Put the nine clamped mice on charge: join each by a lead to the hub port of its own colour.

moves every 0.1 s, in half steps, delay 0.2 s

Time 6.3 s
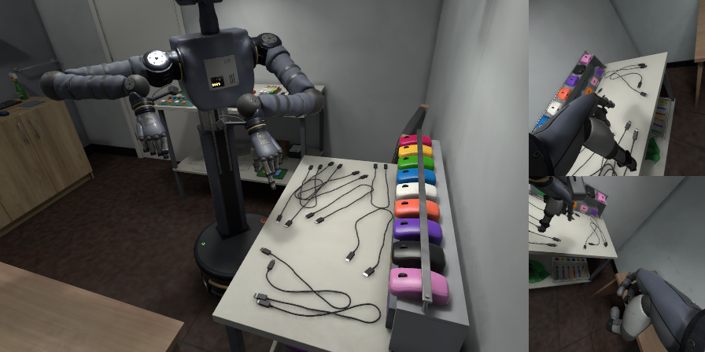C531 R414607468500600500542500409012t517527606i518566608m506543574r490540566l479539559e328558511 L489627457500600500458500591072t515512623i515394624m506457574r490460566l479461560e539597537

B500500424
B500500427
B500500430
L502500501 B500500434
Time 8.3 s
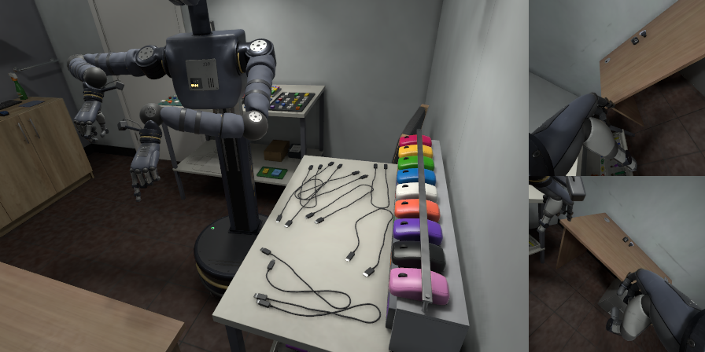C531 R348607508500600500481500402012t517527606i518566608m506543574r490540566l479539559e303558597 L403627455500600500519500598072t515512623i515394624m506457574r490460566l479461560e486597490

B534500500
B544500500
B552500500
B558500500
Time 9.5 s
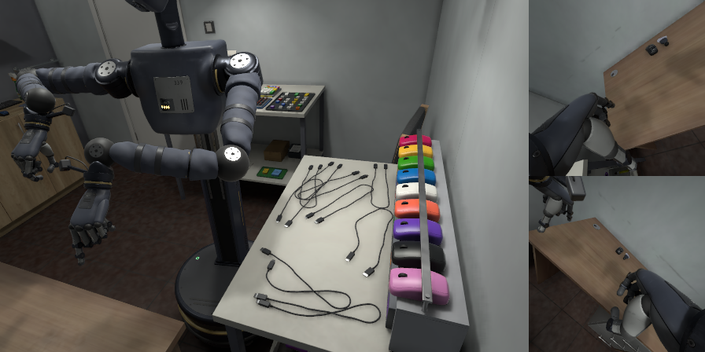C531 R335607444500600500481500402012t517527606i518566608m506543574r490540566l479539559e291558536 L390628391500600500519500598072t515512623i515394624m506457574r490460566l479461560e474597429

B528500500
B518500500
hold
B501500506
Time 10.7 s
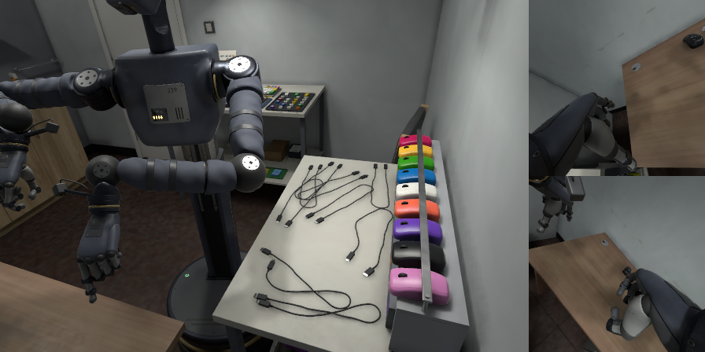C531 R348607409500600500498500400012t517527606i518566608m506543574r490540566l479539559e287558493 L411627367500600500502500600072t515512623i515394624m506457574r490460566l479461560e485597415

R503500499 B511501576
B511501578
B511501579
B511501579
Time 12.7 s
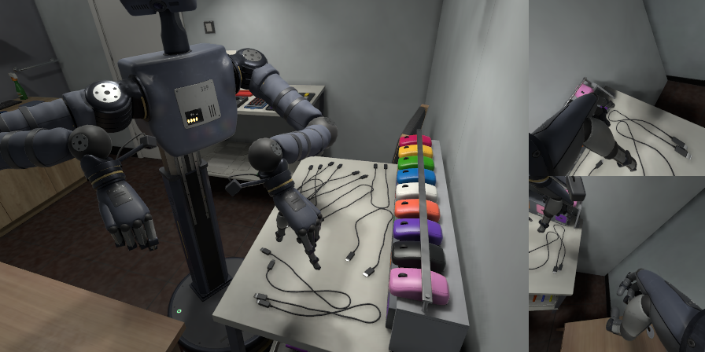C531 R436607368500600500564500423012t517527606i518566608m506543574r490540566l479539559e339558389 L512627378500600500436500577072t515512623i515394624m506457574r490460566l479461560e537597465

R500516500e500518500 L500516500e500518500
R500534500e500536500 L499534502e500536500
R500546500e500544500 L500546500e500546500
R500550500e500544500 L501552498e499546502
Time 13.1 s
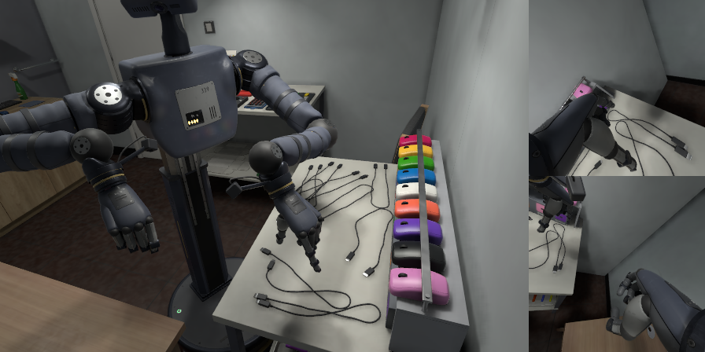C531 R436610368500600500564500423012t517527606i518566608m506543574r490540566l479539559e339559389 L512630378500600500436500577072t515512623i515394624m506457574r490460566l479461560e537598465

R500550500e500544500 L500550500e499546502
R500542500e500542500 L499542502e500544500
R500532500e500542500 L499532502e501538498
R499518502e500530500 L500518500e501524496
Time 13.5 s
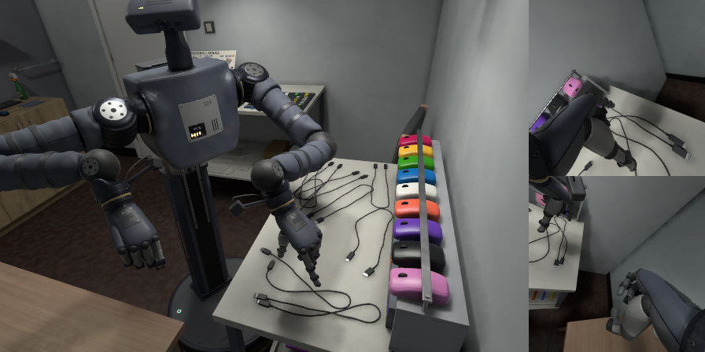C531 R436621368500600500564500423012t517527606i518566608m506543574r490540566l479539559e339569389 L512641378500600500436500577072t515512623i515394624m506457574r490460566l479461560e537609465

hold
L500498500
hold
hold
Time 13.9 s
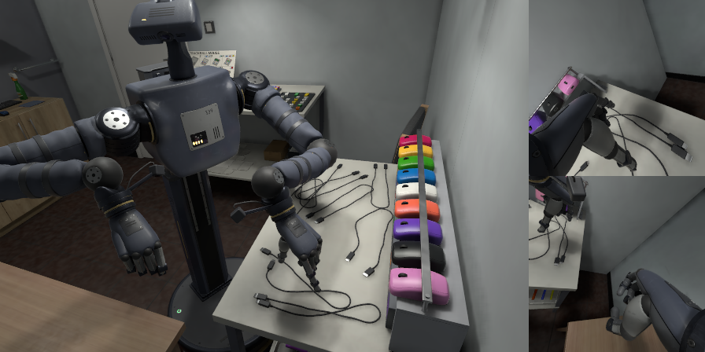C531 R436624368500600500564500423012t517527606i518566608m506543574r490540566l479539559e339575389 L512644378500600500436500577072t515512623i515394624m506457574r490460566l479461560e537614465

hold
hold
L503498497496502499500
L505492491493506496500
L505486485490508493500
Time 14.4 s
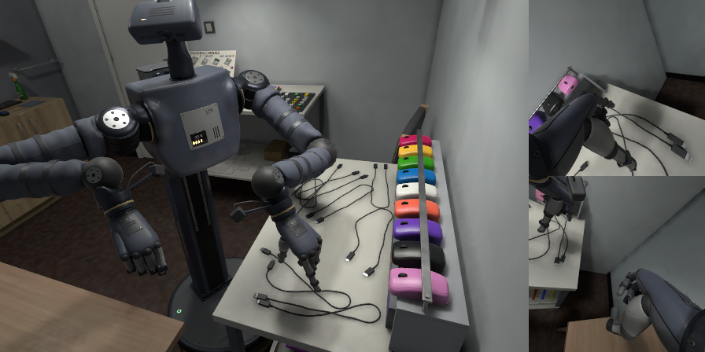C531 R436624368500600500564500423012t517527606i518566608m506543574r490540566l479539559e339575389 L512644378500600500436500577072t515512623i515394624m506457574r490460566l479461560e537614465

L507480479487512489500
L508476475483516486500
L508468473478520485500e518484508
L505462470474524481500e522480511
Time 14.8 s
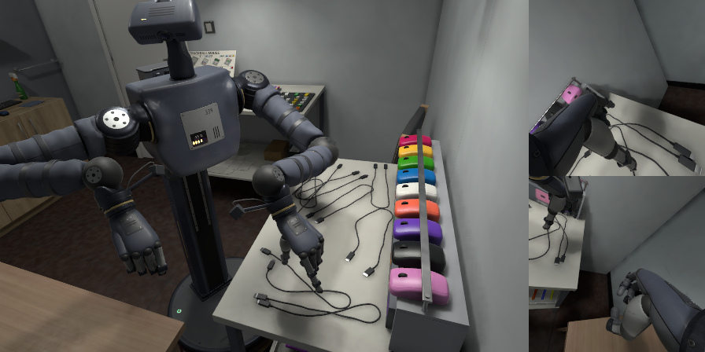C531 R436624368500600500564500423012t517527606i518566608m506543574r490540566l479539559e339575389 L514641374506599491442511581072t515512623i515394624m506457574r490460566l479461560e539613465

L502456467472528476500e522480511
L498452468470532474500e522480511
L493446470469536471500e525478514
L484440476468540467500e526474517
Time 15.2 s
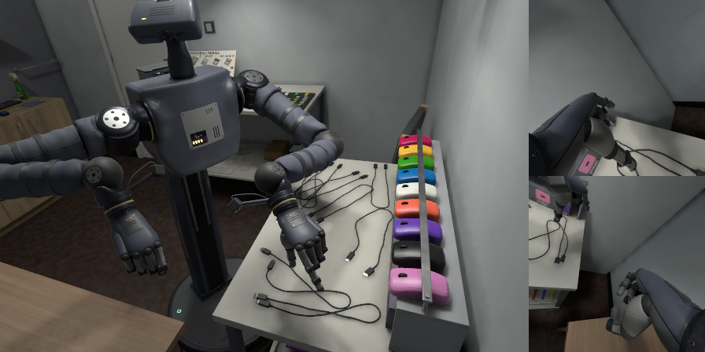C531 R436624368500600500564500423012t517527606i518566608m506543574r490540566l479539559e339575389 L515632366518594470462535586072t515512623i515394624m506457574r490460566l479461560e543609467

L476438482468544463500e528472519
L468436490470550457500e528470519
L459436498469554451500e531464522
L451438508469556446500e531458522
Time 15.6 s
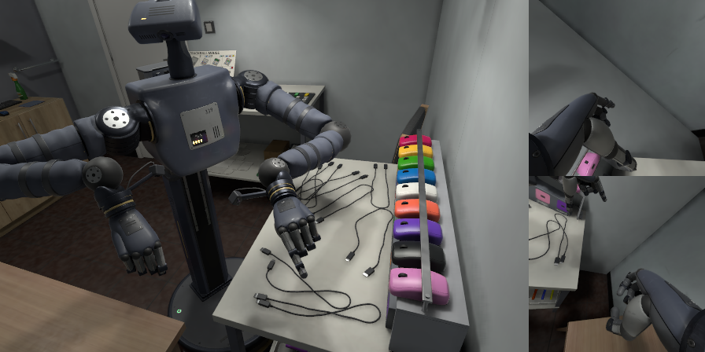C531 R436624368500600500564500423012t517527606i518566608m506543574r490540566l479539559e339575389 L511618360527577442502559580072t515512623i515394624m506457574r490460566l479461560e548603470

L445446521469558440500e528458524
L441458534470560434500e528454525
L439474548473562431500e528450530
L438492562478564430500
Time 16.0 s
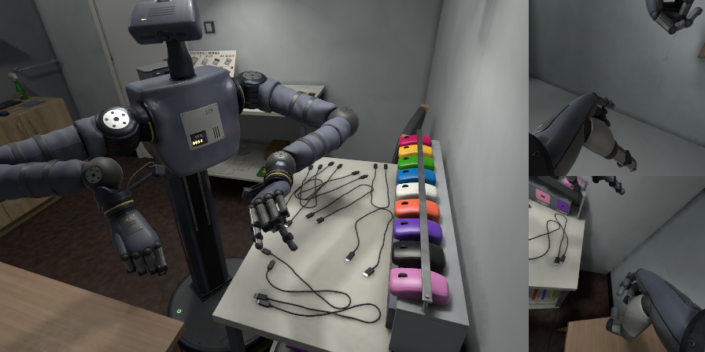C531 R436624368500600500564500423012t517527606i518566608m506543574r490540566l479539559e339575389 L500604362524549416559561553072t515512623i515394624m506457574r490460566l479461560e555595475

L445510575481566427500
L454530586484566426500
L468546597487566427500
L486558605491566428500e517450539
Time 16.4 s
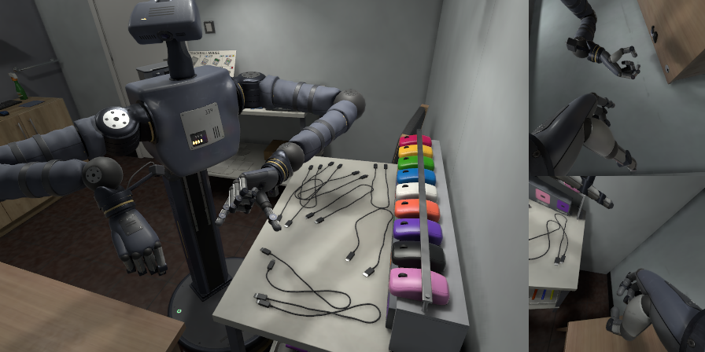C531 R436624368500600500564500423012t517527606i518566608m506543574r490540566l479539559e339575389 L486603376500526403598521506072t515512623i515394624m506457574r490460566l479461560e561584482

L505568611496564427500e516452543
L522576616499564429500e512456542
L541576618505562430500e512458543
L560572617508560433500e509460545
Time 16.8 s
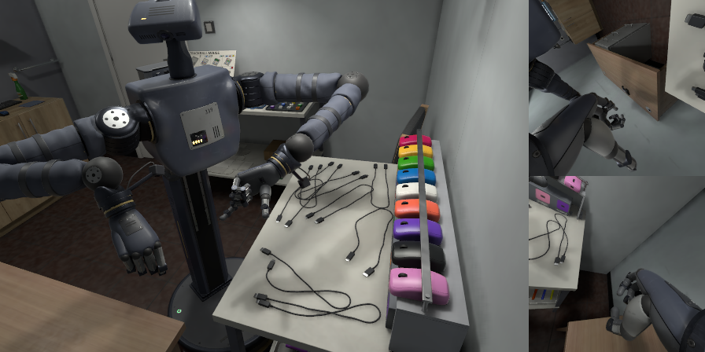C531 R436624368500600500564500423012t517527606i518566608m506543574r490540566l479539559e339575389 L483617399468529410585467459072t515512623i515394624m506457574r490460566l479461560e564573491

L575566616512556435500e504458541
L584556614517554438500e504466541
L592544608520550441500
L597534604521546446500
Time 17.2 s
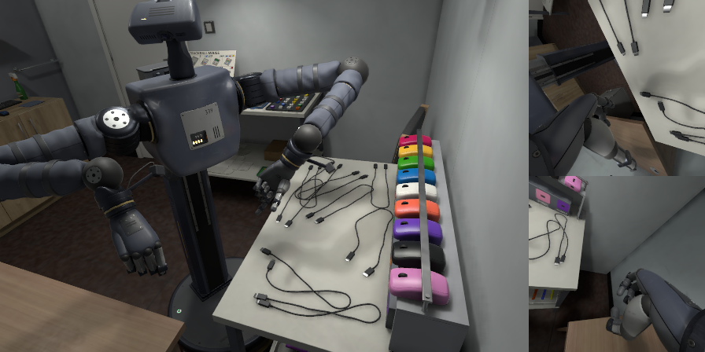C531 R436624368500600500564500423012t517527606i518566608m506543574r490540566l479539559e339575389 L496633426453554431535440429072t515512623i515394624m506457574r490460566l479461560e567565501

L597522598523542448500
L595512593525536453500
L591502585526532456500
L585494577525528460500
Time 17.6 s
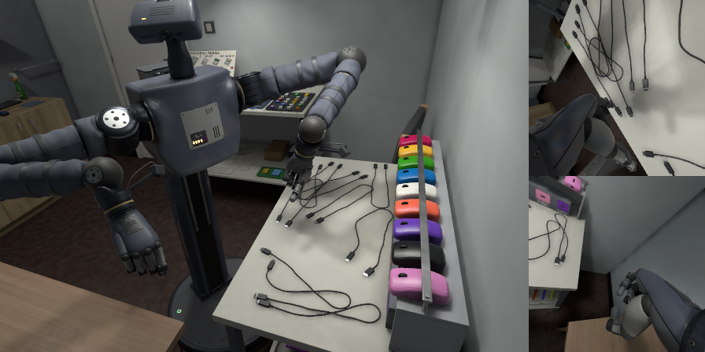C531 R436624368500600500564500423012t517527606i518566608m506543574r490540566l479539559e339575389 L517640450460581457485448416072t515512623i515394624m506457574r490460566l479461560e567559511

L577486568524524464500e497490529
L569482561523522467500
L560480555522518471500
L550480547520514475500
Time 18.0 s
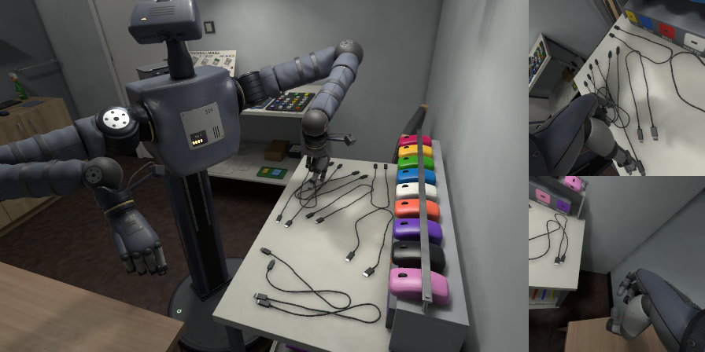C531 R436624368500600500564500423012t517527606i518566608m506543574r490540566l479539559e339575389 L536639467478595479456471415072t515512623i515394624m506457574r490460566l479461560e566555519

L542482538519510479500
L534482532514508483500
L526486525511506487500
L517490518509504490500
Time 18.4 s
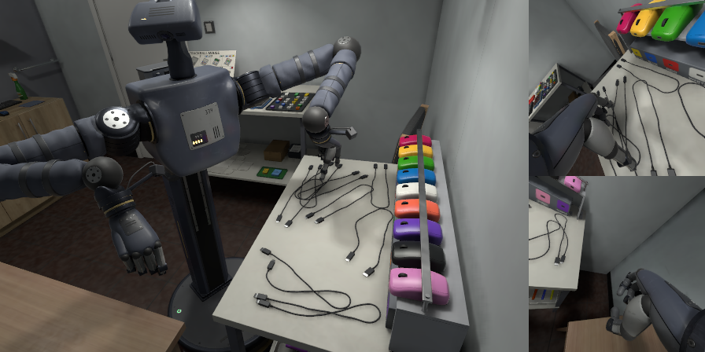C531 R436624368500600500564500423012t517527606i518566608m506543574r490540566l479539559e339575389 L547635477494600495444492417072t515512623i515394624m506457574r490460566l479461560e565553523

L509494511506502494500
R501500498 L503496503
hold
L500500500
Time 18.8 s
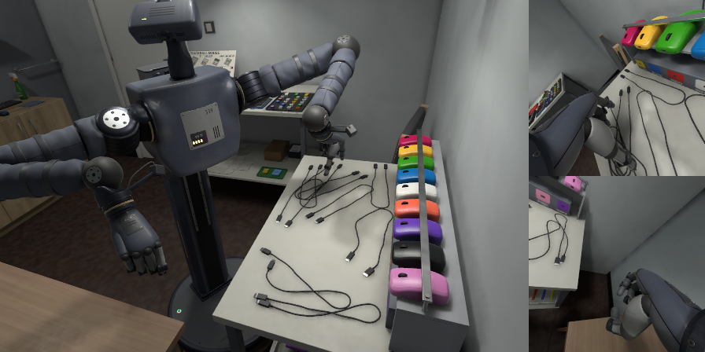C531 R436624368500600500564500423012t517527606i518566608m506543574r490540566l479539559e339575389 L551633481500600500441500419072t515512623i515394624m506457574r490460566l479461560e565553525

hold
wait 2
R505498497496496499500
R511494491492492498500
R519490487487488496500
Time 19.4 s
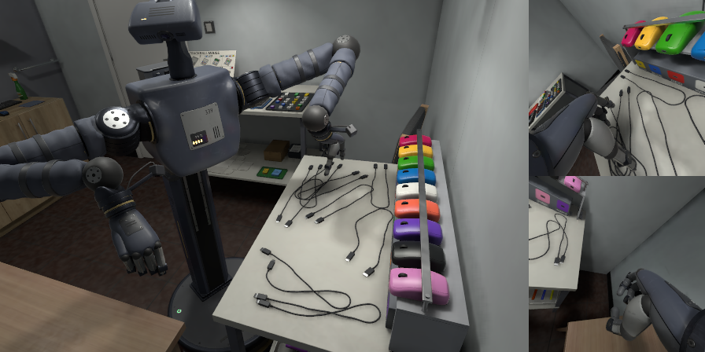C531 R436624368500600500564500424012t517527606i518566608m506543574r490540566l479539559e339575389 L551633481500600500442500419072t515512623i515394624m506457574r490460566l479461560e565552525

R527486481481482494500
R534482479475478492500
R539476475469474492500
R544470472464468493500
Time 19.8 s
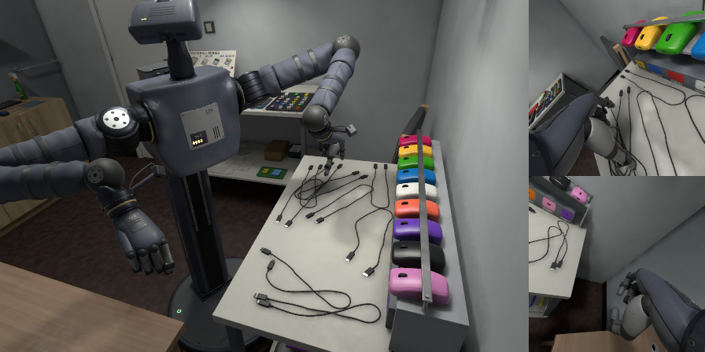C531 R441622364504599488572489432012t517527606i518566608m506543574r490540566l479539559e340576388 L551633481500600500442500419072t515512623i515394624m506457574r490460566l479461560e565552525

R551464472458464493500
R554460475450462493500
R559454479444460493500
R562446484437456493500
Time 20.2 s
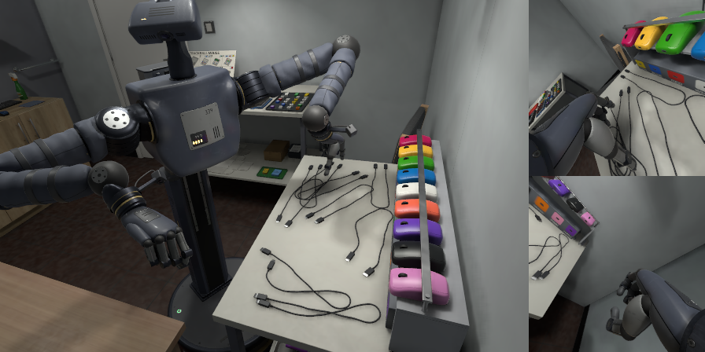C531 R452614357515591463585469458012t517527606i518566608m506543574r490540566l479539559e343579386 L551633481500600500442500419072t515512623i515394624m506457574r490460566l479461560e565552525

R564440491430454495500
R565438501423454497500
R565438514417452497500
R563438526411452497500
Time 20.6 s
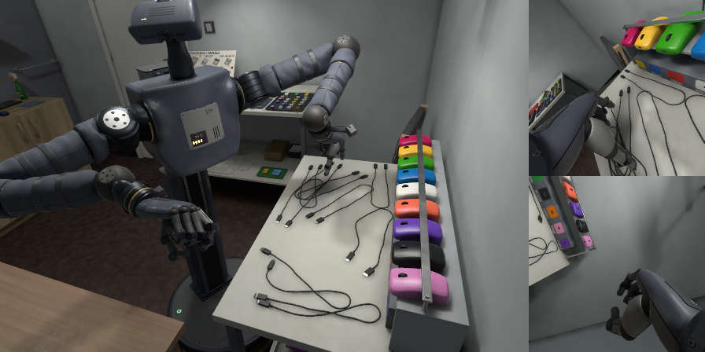C531 R467601353536564432590457507012t517527606i518566608m506543574r490540566l479539559e346583382 L551633481500600500442500419072t515512623i515394624m506457574r490460566l479461560e565552525

R559442538404454497500
R555450551399454500500
R551460564395454501500
R547470576390456497500
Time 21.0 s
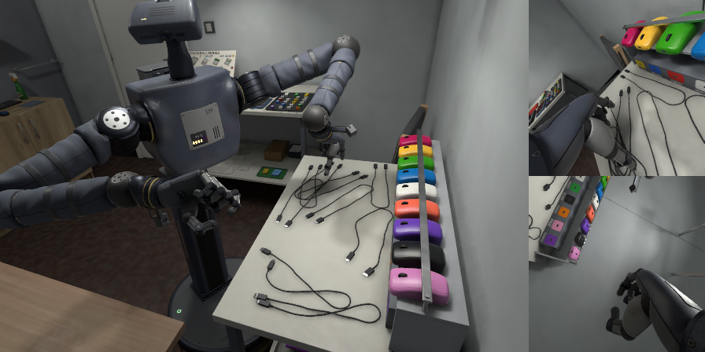C531 R481586360564511424577481561012t517527606i518566608m506543574r490540566l479539559e352587379 L551633481500600500442500419072t515512623i515394624m506457574r490460566l479461560e565552525

R541488584388456496500
R533506590385456498500
R525524594385456498500e534518485
R519540594385454498500
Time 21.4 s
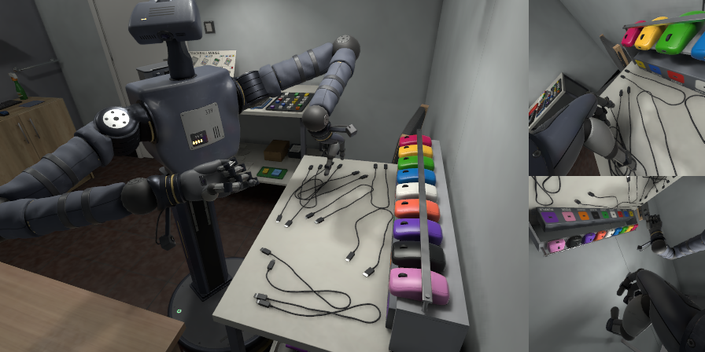C531 R492580378584459463553541575012t517527606i518566608m506543574r490540566l479539559e358592375 L551633481500600500442500419072t515512623i515394624m506457574r490460566l479461560e565552525

R512554590384452495500
R503564583384450495500e542514486
R496574572386448496500e544514487
R492580552390450497500e542514488
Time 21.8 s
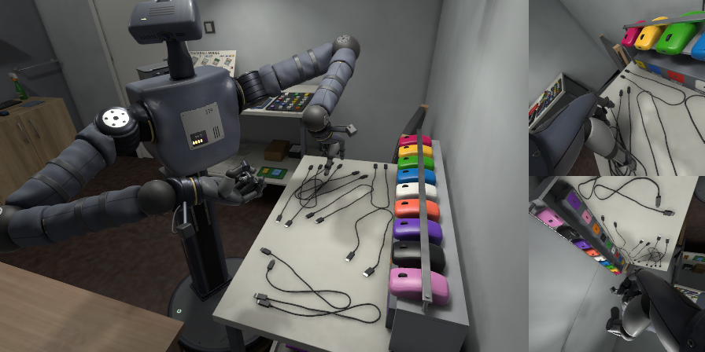C531 R495589401582455535536588530012t517527606i518566608m506543574r490540566l479539559e366595372 L551633481500600500442500419072t515512623i515394624m506457574r490460566l479461560e565552525

R490582532394452498500e542510488
R488580511397454501500e543504488
R489576488402456505500e543508490
R490568472407460509500e541506490
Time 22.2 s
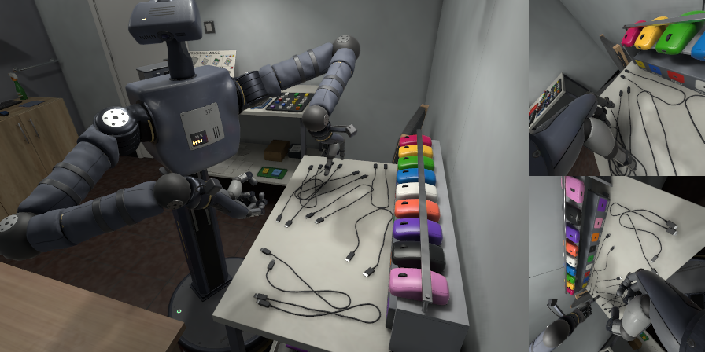C531 R492609413558504581539586468012t517527606i518566608m506543574r490540566l479539559e375598370 L551633481500600500442500419072t515512623i515394624m506457574r490460566l479461560e565552525

R492558460413464510500e538504491
R493546450419468510500e537504495
R493534443425472512500e535502494 Le503506503
R493522441431476514500e533498494 L500500500
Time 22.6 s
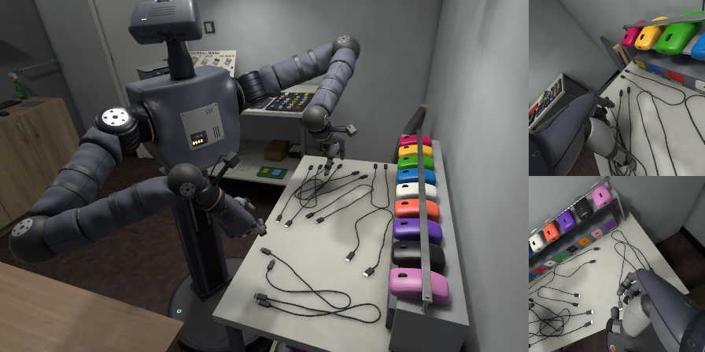C531 R489625405532562572550553432012t517527606i518566608m506543574r490540566l479539559e383600368 L551633481500600500442500419072t515512623i515394624m506457574r490460566l479461560e565552525

R495510444438482516500e533498494
R496502446447486515500e528500496
R495498450453490515500e524500497
R492494458458492512500e521504500
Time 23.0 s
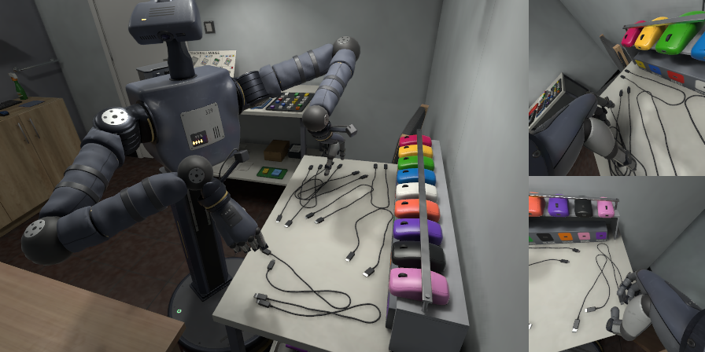C531 R487630391514592537559522422012t517527606i518566608m506543574r490540566l479539559e390600367 L551633481500600500442500419072t515512623i515394624m506457574r490460566l479461560e565553526

R494490465465494510500e517502499
R496490472474496511500e515500498
R496492478481498509500e513500500
R497494484486498506500e508500500
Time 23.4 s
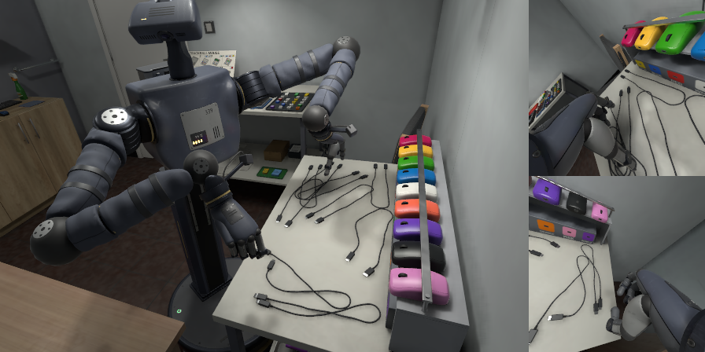C531 R486629381504599509562505422012t517527606i518566608m506543574r490540566l479539559e395600366 L551633481500600500442500419072t515512623i515394624m506457574r490460566l479461560e565553526

R499496491491498503500
R499498497
hold
hold
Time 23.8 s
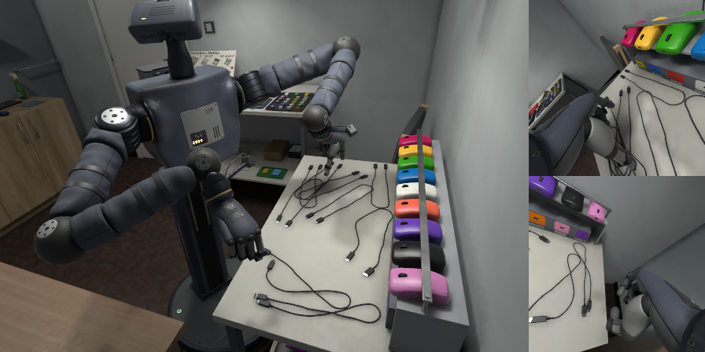C531 R485628378500600500563500423012t517527606i518566608m506543574r490540566l479539559e397600366 L551633481500600500442500419072t515512623i515394624m506457574r490460566l479461560e565553525

hold
L509512518500484500500t500493502i500507502
R500500500 L518524537501466498500t500488501i500511501
L528538557501446496500t500489501i500511501
L537546570499432496500t500490499i500512495
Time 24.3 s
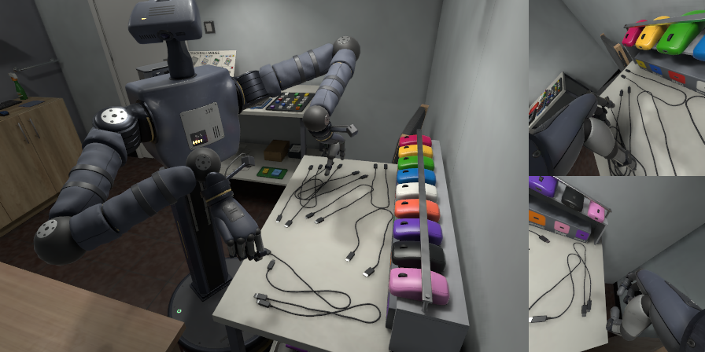C531 R485628378500600500563500423012t517527606i518566608m506543574r490540566l479539559e397600366 L552634482500600500445500416070t515511623i515396624m506457574r490460566l479461560e565554527

L542554578502424494500t500491495i500512488e492566586
L544556581502422494500t500489488i501513483e484572583
L544554581504422495500t501489483i501510487e479560575
L539550575504428495500t501491487i501510494e478540562
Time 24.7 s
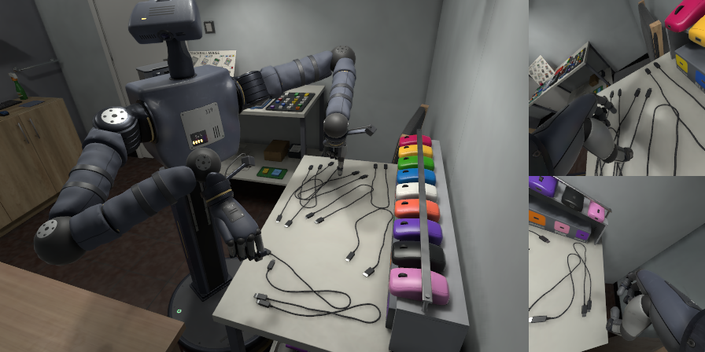C531 R485628378500600500563500423012t517527606i518566608m506543574r490540566l479539559e397600366 L559643497503600501490501400045t515496623i516415620m506457574r490460566l479461560e565565541

L531540560503442497500t501488493i501510499e482528545
L522528543503458499500t501489498i501510500e489516530
L512514523501478498500t501489499i501505500
L505504506501492498500t500498499i500501499
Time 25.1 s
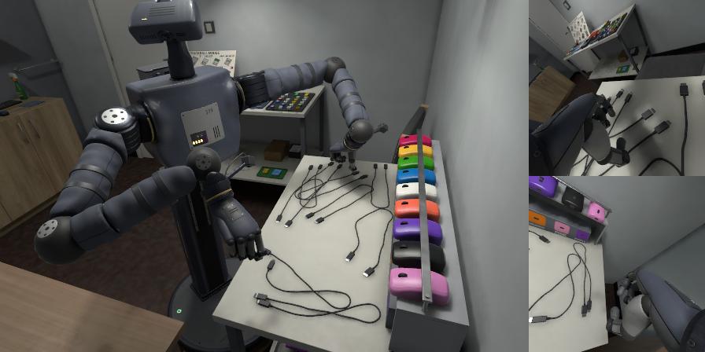C531 R485628378500600500563500423012t517527606i518566608m506543574r490540566l479539559e397600366 L568654513504600506542503409025t517482607i517428608m506457574r490460566l479461560e560574554

L501500498t500498498i501506497m500500498r500500498l500499498
Lt500501500i500502500m500500501r500500499l500499500
Lt500498501m500500501
Lt500497500i500502500m500500501l500501500
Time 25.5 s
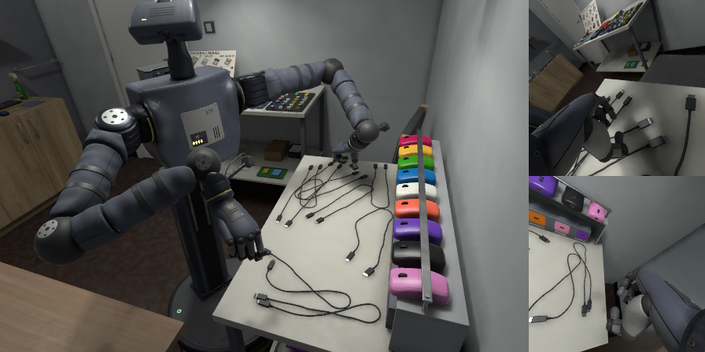C531 R485628378500600500563500423012t517527606i518566608m506543574r490540566l479539559e397600366 L569656516504600507552504415013t517474606i518434607m506457574r490460566l479461560e559576556

L507508504500504500500t500498500i500499500r500500501l500501500
L521526513500508500500
L524540518500508500500
L517548512500506500500
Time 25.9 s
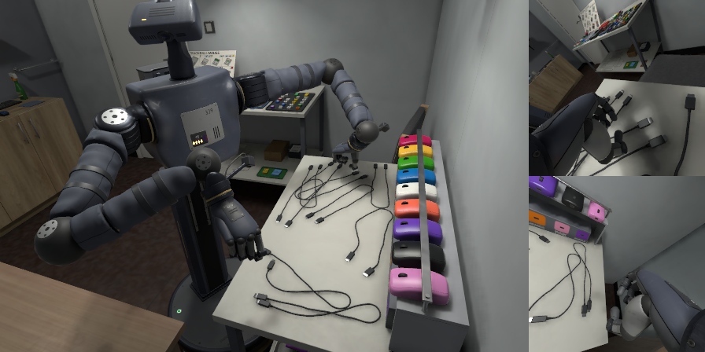C531 R485628378500600500563500423012t517527606i518566608m506543574r490540566l479539559e397600366 L570657516504600507551504414009t517471606i518437607m506457574r490460566l479461559e559576556

Re500498500 L508538507e506512489
L504518501
hold
L498498499
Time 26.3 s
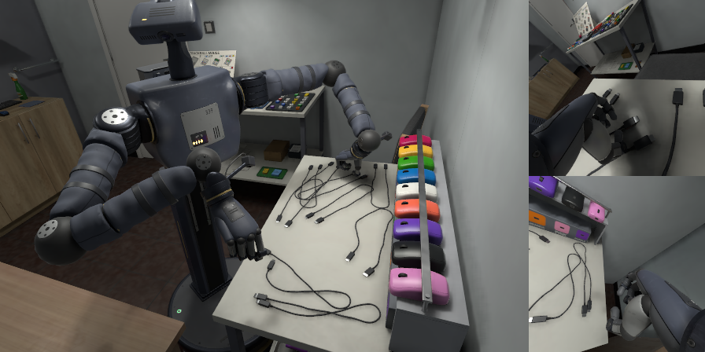C531 R485628378500600500563500423012t517527606i518566608m506543574r490540566l479539559e397600366 L574666519504600507547504412010t517471606i518435607m506457574r490460566l479461559e561578553

hold
L500500500
L500504500
L500506500
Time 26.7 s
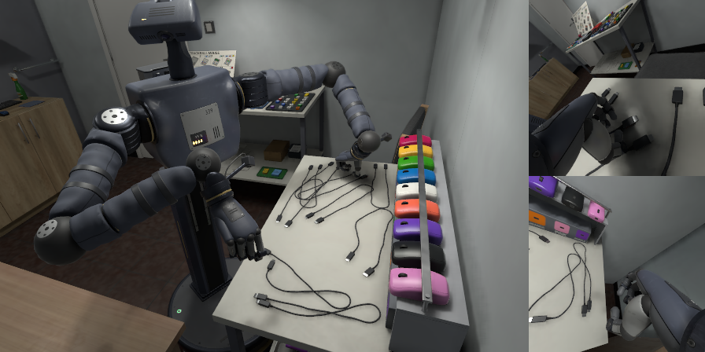C531 R485628378500600500563500423012t517527606i518566608m506543574r490540566l479539559e397600366 L574666519504600507547504412010t517471606i518435607m506457574r490460566l479461559e560578553

L500506500
L500506500
L500506500
L500506500
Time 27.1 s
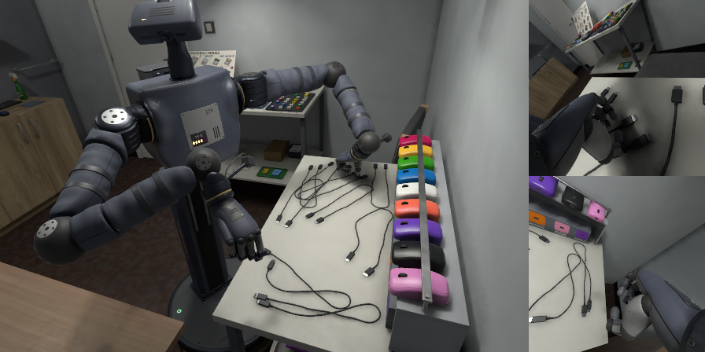C531 R485628378500600500563500423012t517527606i518566608m506543574r490540566l479539559e397600366 L574667519505600507547504412010t517471606i518435607m506457574r490460566l479461559e561578553

L498506499
L498506499
L500506500
L500506500
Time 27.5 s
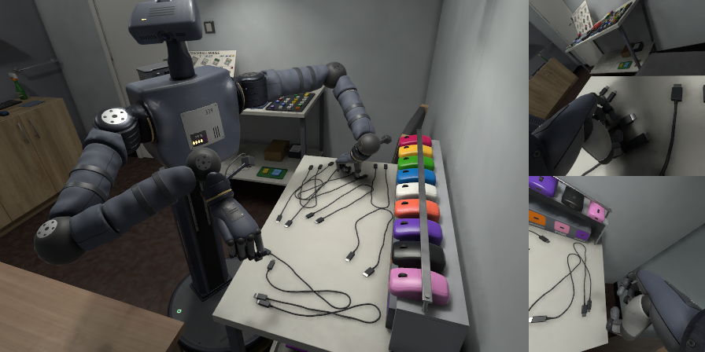C531 R485628378500600500563500423012t517527606i518566608m506543574r490540566l479539559e397600366 L574669519505600507547504412010t517471606i518435607m506457574r490460566l479461559e561578552

L500508500t500500501
L500500500
hold
hold
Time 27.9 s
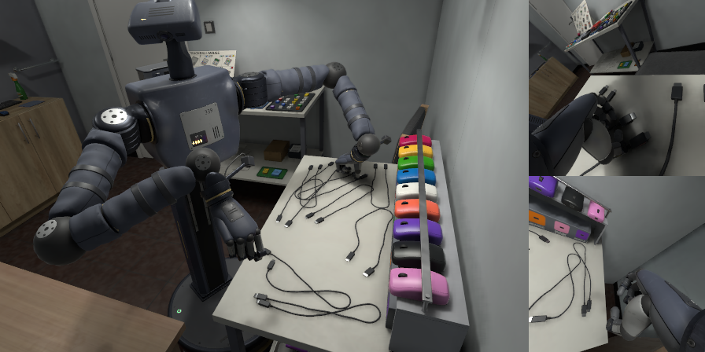C531 R485628378500600500563500423012t517527606i518566608m506543574r490540566l479539559e397600366 L574669518505600506547503412010t518470605i518435607m506457574r490460566l479461559e561578552

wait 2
Lt499501501
L501504503
L501510504
hold
L499510504
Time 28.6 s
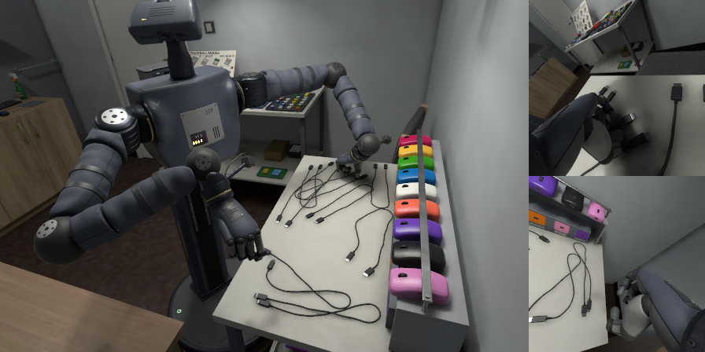C531 R485628378500600500563500423012t517527606i518566608m506543574r490540566l479539559e397600366 L574669519505600506547503412010t517471606i518435607m506457574r490460566l479461559e561578552

hold
Lt500501502
hold
Lt500496501i500504500
hold
Li500504501
Lt500497501i500505501
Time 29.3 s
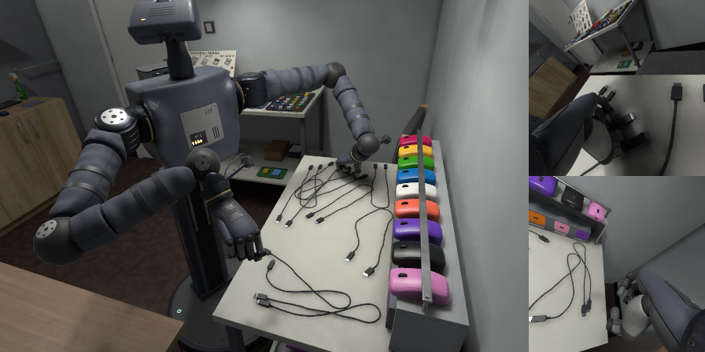C531 R485628378500600500563500423012t517527606i518566608m506543574r490540566l479539559e397600366 L574669518505600506547503412009t518470606i518435607m506457574r490460566l479461559e561579552

hold
Lt500500501i501505500
Lt500503500i501505500
L501510503i501505500
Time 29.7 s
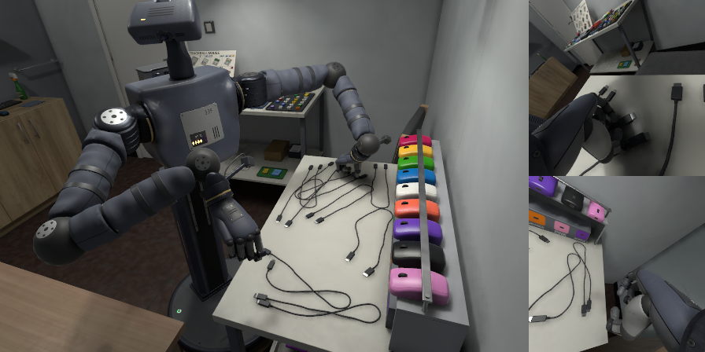C531 R485628378500600500563500423012t517527606i518566608m506543574r490540566l479539559e397600366 L574669519505600506547503412003t518467606i518441608m506457574r490460566l479461559e561579552

Li500504500
Li500504501
hold
Li500503500
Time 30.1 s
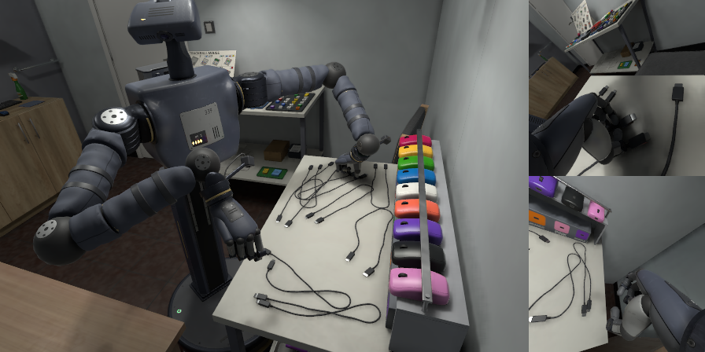C531 R485628378500600500563500423012t517527606i518566608m506543574r490540566l479539559e397600366 L574669519505600506547503412002t517469605i519447607m506457574r490460566l479461559e561579552

Li500504500
Lt500498500i500502499
Lt501491498i502507496m500500498r500500497l500499498
Lt502484494i503512491m500500497l501500497
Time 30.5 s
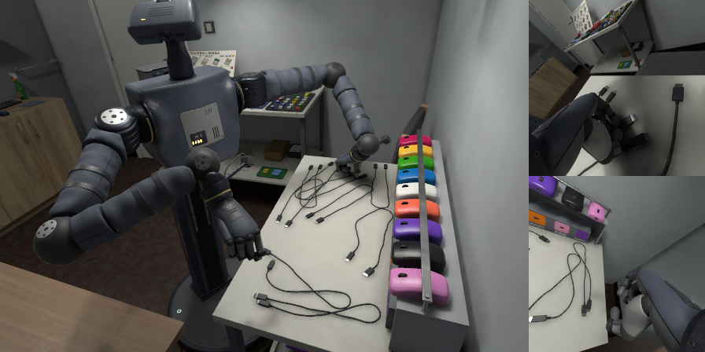C531 R485628378500600500563500423012t517527606i518566608m506543574r490540566l479539559e397600366 L574669519505600506547503412001t517469605i520450607m506457574r490460566l479461559e561579552

Li503512492m500500497r500500497l501499497
Lt502486494i503513491m500500497r500500497l501499497
Lt502487494i503513491m500500497r500500497
Lt501490495i502511493m500500497r500500497l500500498
